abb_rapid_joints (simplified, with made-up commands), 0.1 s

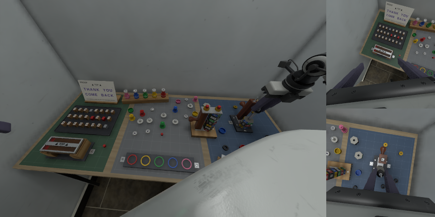R joints 106 118 -99 110 -101 86 22, 267 -611 960, 18 -11 -98, -49 -87 1, 27. L joints 145 71 -119 121 -80 87 47, 428 321 1138, 37 0 -93, 0 -100 0, 128. Torso joints 392. Base. Head -25 48. Camera 141 -33 1359, 61 -28 -74, -42 -91 0
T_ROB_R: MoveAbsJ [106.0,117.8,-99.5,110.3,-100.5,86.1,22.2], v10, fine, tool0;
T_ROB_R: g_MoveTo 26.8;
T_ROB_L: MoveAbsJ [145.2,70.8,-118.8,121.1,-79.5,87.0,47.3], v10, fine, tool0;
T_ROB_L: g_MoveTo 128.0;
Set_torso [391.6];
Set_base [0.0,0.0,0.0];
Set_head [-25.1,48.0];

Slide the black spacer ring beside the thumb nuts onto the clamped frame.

T_ROB_R: MoveAbsJ [107.1,118.5,-107.1,109.6,-103.2,80.1,22.2], v400, fine, tool0;
T_ROB_R: g_MoveTo 0.3;
Set_base [-0.1,0.0,0.0];
Set_head [-25.0,48.0];
